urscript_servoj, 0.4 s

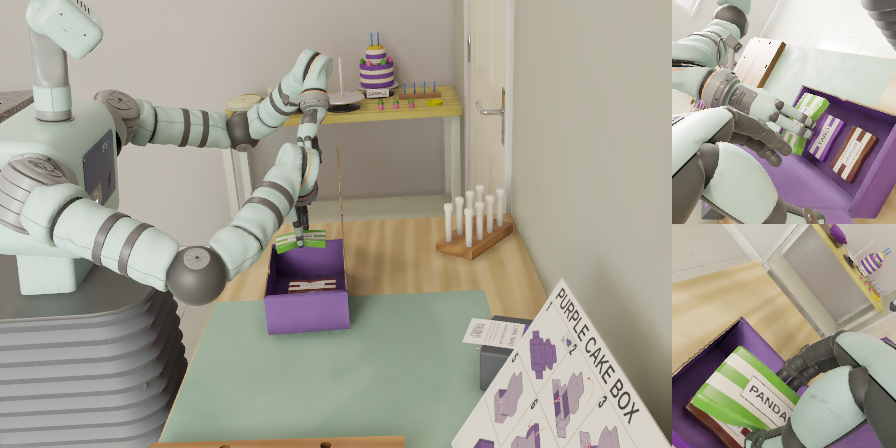R joints 67 34 -44 96 111 -90 0, 477 -2 947, 0 0 -100, -1 100 0, 44, tips 12 10 105, 18 66 105, 3 67 106. L joints 66 41 -20 91 136 -126 -7, 510 135 1046, 14 0 -99, 24 97 3, 52, tips 13 -7 105, 18 -72 105, 4 -71 105. Torso joints 231. Base. Camera 585 -1314 1533, -3 92 -40, 100 -1 -8
servoj([1.1624, 0.5959, -0.7678, 1.6683, 1.9302, -1.5730, -0.0086]) # right
rq_move(116) # right
set_thumb([0.012, 0.010, 0.105]) # right
set_index([0.018, 0.066, 0.105]) # right
set_middle([0.003, 0.067, 0.106]) # right
servoj([1.1546, 0.7074, -0.3498, 1.5908, 2.3794, -2.2006, -0.1264]) # left
rq_move(92) # left
set_thumb([0.013, -0.007, 0.105]) # left
set_index([0.018, -0.072, 0.105]) # left
set_middle([0.004, -0.071, 0.105]) # left
set_torso([0.231])
set_base([0.000, 0.000, 0.0000])

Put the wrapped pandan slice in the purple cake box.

servoj([1.1586, 0.6010, -0.7658, 1.6705, 1.9322, -1.5732, -0.0121]) # right
rq_move(122) # right
set_thumb([0.013, 0.012, 0.104]) # right
set_middle([0.003, 0.066, 0.105]) # right
servoj([1.1559, 0.7058, -0.3511, 1.5918, 2.3778, -2.1990, -0.1248]) # left
rq_move(91) # left
set_thumb([0.013, -0.008, 0.105]) # left
set_base([0.000, 0.000, 0.0001])
